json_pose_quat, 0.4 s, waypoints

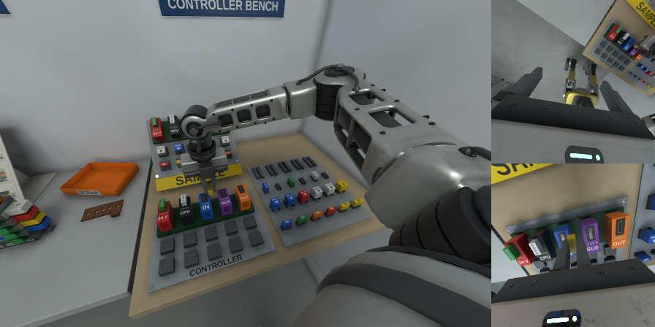R 461 -172 96, 0 -1 -100, -31 -95 1, 13. L 364 175 471, 0 0 -100, 0 -100 0, 110. Base. Head -36 38. Camera 110 -50 471, 64 -46 -62, -58 -81 0
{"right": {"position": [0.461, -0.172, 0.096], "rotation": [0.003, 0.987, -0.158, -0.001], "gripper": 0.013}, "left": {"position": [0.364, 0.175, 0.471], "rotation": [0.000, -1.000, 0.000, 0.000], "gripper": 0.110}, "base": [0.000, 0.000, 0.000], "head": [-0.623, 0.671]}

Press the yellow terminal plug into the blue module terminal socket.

{"right": {"position": [0.467, -0.152, 0.090], "rotation": [0.001, 0.987, -0.158, 0.001], "gripper": 0.000}, "left": {"position": [0.364, 0.174, 0.472]}}
